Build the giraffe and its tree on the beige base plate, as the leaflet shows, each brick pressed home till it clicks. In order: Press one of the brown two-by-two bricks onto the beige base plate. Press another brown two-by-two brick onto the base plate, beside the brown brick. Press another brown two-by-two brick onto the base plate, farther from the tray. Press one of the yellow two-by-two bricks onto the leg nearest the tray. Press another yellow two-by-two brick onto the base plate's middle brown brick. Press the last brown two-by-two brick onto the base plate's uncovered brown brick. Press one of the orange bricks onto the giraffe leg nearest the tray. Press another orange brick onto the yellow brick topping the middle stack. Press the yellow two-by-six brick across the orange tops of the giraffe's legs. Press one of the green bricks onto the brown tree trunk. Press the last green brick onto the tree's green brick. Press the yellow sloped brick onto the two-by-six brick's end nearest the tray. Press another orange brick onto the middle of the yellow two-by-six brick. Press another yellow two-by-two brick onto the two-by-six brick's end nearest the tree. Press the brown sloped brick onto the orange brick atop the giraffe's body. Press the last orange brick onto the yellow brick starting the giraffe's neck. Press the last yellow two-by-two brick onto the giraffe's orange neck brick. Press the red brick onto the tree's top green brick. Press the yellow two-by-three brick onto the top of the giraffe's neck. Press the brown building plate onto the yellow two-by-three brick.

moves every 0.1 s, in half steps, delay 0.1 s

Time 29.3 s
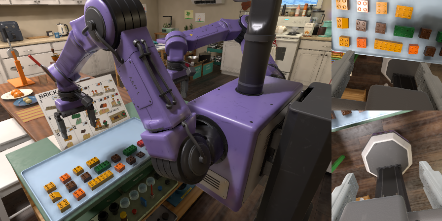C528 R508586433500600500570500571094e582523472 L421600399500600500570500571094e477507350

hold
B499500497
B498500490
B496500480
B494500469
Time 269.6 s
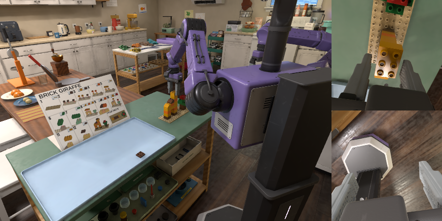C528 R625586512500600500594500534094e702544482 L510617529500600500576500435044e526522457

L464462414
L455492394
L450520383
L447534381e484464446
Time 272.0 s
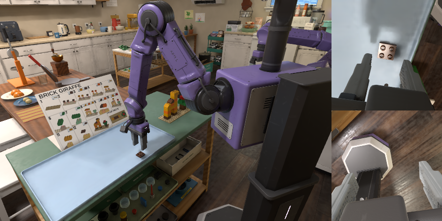C528 R625586512500600500594500534094e702544482 L468642431500600500577500436044e493509414

hold
L498502500498500500497
L498512500
L500526500500500500497
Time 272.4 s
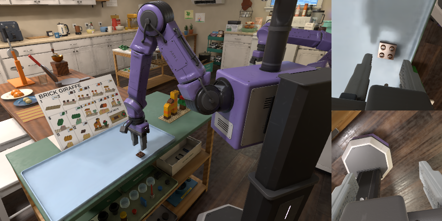C528 R625586512500600500594500534094e702544482 L468642431500600500577500437041e492509414

L500544500
L500554500
L500554500
L500544500
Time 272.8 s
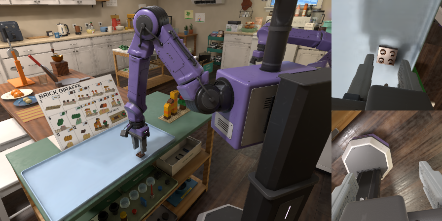C528 R625586512500600500594500534094e702544482 L468648431500600500577500437038e487513417

hold
L500510500
hold
L500500500500500500497
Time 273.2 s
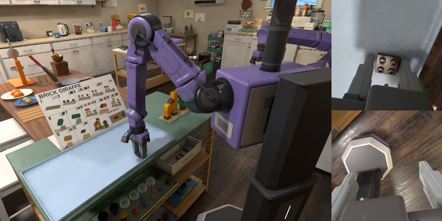C528 R625586512500600500594500534094e702544482 L468654431500600500577500437038e483517420

L500500500500500500496
hold
L500500500500500500497
hold
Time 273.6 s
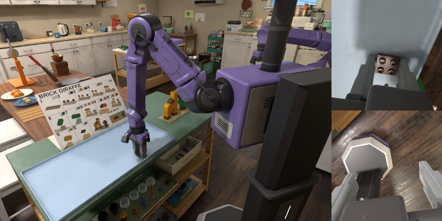C528 R625586512500600500594500534094e702544482 L468654431500600500577500437034e483517421

L500500500500500500497
hold
hold
L500500500500500500496
L500500500500500500508
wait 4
L500478500500500500490
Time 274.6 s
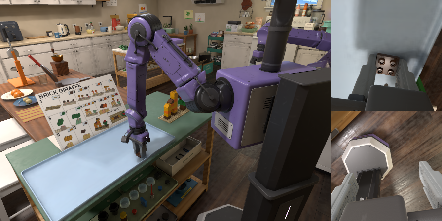C528 R625586512500600500594500534094e702544482 L468654431500600500577500437031e483517421

L501456504
L503428522
L507414544e576446489
L511418578e575456512
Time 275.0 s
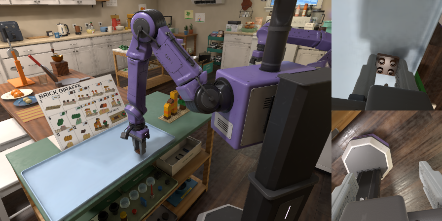C528 R625586512500600500594500534094e702544482 L468648432500600500577500437030e488513418

L516432605500502500500e566470531
L532448620e557482539
L548454618e559486537
L567454611e562486532
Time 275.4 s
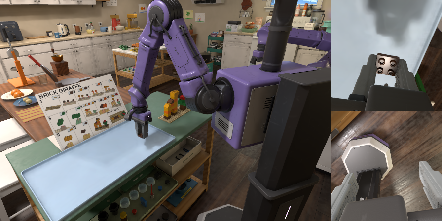C528 R625586512500600500594500534094e702544482 L470635447500600500577500436030e500506422

L575454607e563488529
L573454609
L566456613500502498500
L557456620
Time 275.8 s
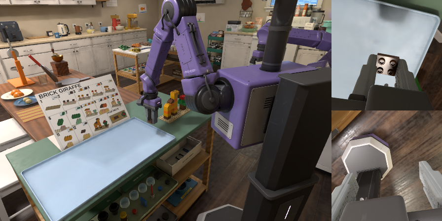C528 R625586512500600500594500534094e702544482 L482627466499600500577501436030e512504427

L555456620
L553456621
L553456621
L553456621502502500500
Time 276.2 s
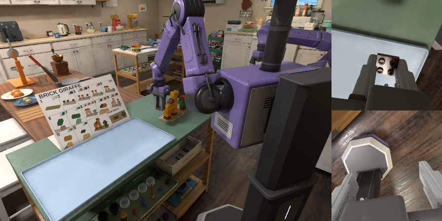C528 R625586512500600500594500534094e702544482 L491620486500600499576500436030e519505434

L553456621
L553456621
L551460621
L550466617
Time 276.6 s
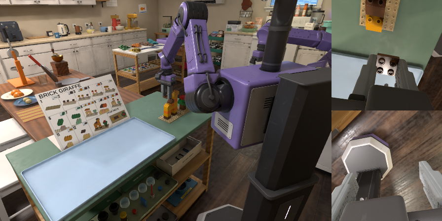C528 R625586512500600500594500534094e702544482 L501612507500600499576500435030e523509442

L546476608
L535492582
L524508554
L511512526
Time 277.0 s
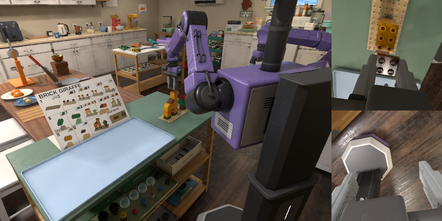C528 R625586512500600500594500534094e702544482 L509607526500600499576500435030e526517452

L504508509
hold
hold
hold
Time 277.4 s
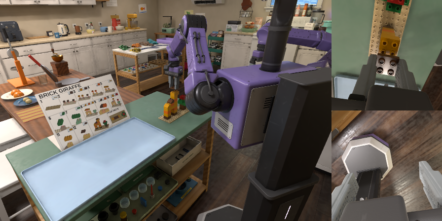C528 R625586512500600500594500534094e702544482 L510609529500600500576500435030e526519454

hold
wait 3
L500510498502500501500
L498520499505500505500e515500500
L498526499e515502502
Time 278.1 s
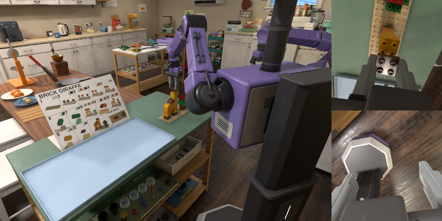C528 R625586512500600500594500534094e702544482 L510610529500600500576501435030e526519454

L500522500
L500516500
L500512500
L500510498
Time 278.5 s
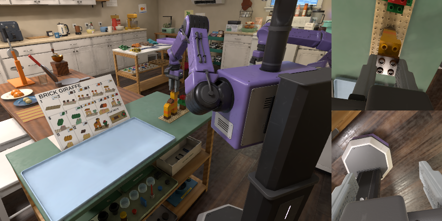C528 R625586512500600500594500534094e702544482 L510613529498600502576503435030e528520455

L500510500
L500512500
L500514500
L500522500
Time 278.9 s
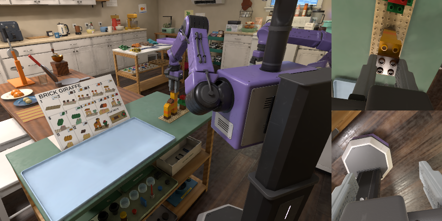C528 R625586512500600500594500534094e702544482 L510614529498600503576503435030e528520455

L500528500498500499500
L500530498
Le492512510
hold
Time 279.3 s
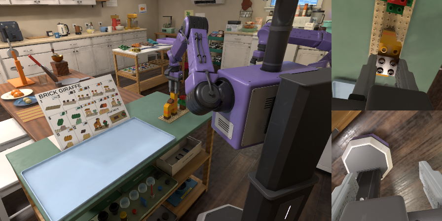C528 R625586512500600500594500534094e702544482 L510615529498600502576503435030e527521456

L498522500498500500500
hold
hold
L498510500
L498502500500500500514
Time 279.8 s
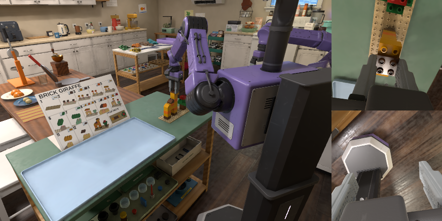C528 R625586512500600501594500534094e702544482 L510615529498600502576503435030e526521456

L498500500
hold
hold
hold
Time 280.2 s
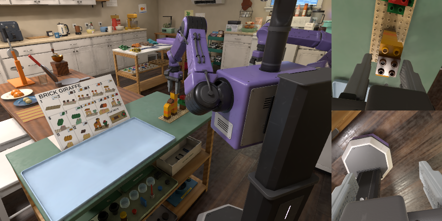C528 R625586512500600500594500534094e702545482 L510616529498600502576503435044e526520455

hold
hold
hold
L500482500
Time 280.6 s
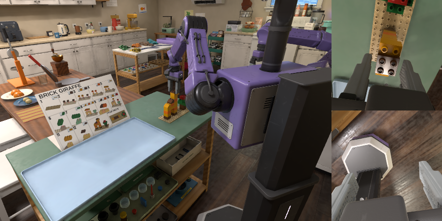C528 R625586512500600500594500534094e702544482 L510615529498600502576503435044e527520455

L500460498
L495428489
L489414474
L477422442
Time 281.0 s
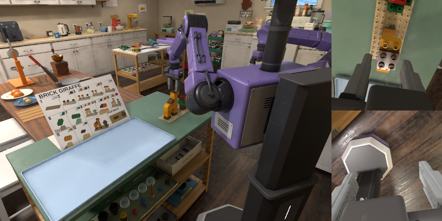C528 R625586512500600500594500534094e702544482 L510610528498600502576503435044e527518453

L463446412
L454472390
L451488380
L452496382
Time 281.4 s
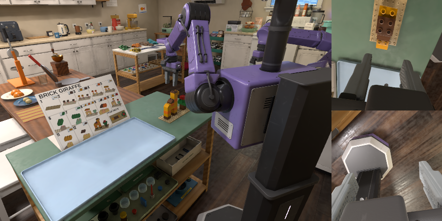C528 R625586512500600500594500534094e702544482 L505599516498600503576504435044e525508441

L455498390
L463498412
L473500435e500484459
L484500463
